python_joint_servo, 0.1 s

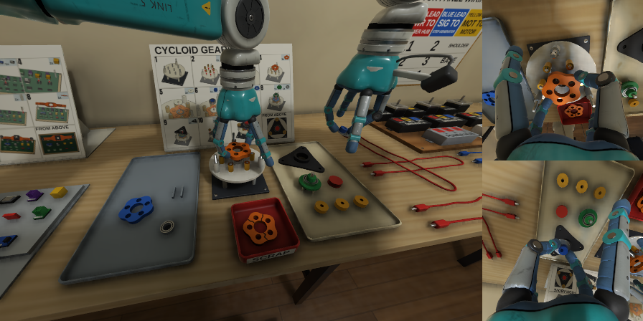R joints 73 68 -78 114 86 -77 2, 419 -274 138, 1 1 -100, 51 86 1, 15, tips 0 -13 123, 87 0 116, 0 15 124, -79 0 120. L joints 82 5 -77 62 -100 83 19, 458 -61 90, 0 1 -100, 60 -80 0, 51, tips 0 32 123, 76 0 122, 0 -33 122, -85 0 118. Torso joints 461. Base. Head -10 38. Camera 162 -15 287, 77 -14 -62, -18 -98 0
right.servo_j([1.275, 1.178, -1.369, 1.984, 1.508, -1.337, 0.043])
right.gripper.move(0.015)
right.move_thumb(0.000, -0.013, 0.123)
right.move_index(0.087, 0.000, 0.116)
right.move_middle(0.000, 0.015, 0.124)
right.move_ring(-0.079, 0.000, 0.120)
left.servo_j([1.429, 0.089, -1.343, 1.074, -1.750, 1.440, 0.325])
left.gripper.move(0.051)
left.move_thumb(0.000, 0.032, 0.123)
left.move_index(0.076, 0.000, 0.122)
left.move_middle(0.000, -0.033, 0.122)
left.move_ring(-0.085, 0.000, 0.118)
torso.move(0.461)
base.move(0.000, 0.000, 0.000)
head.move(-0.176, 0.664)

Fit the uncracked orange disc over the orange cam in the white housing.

right.gripper.move(0.000)
right.move_thumb(0.000, -0.006, 0.119)
right.move_index(0.086, 0.000, 0.117)
right.move_middle(0.000, 0.006, 0.119)
left.servo_j([1.427, 0.086, -1.345, 1.070, -1.751, 1.438, 0.323])
left.gripper.move(0.037)
left.move_thumb(0.000, 0.008, 0.113)
left.move_middle(0.000, -0.001, 0.108)
left.move_ring(-0.085, 0.000, 0.117)
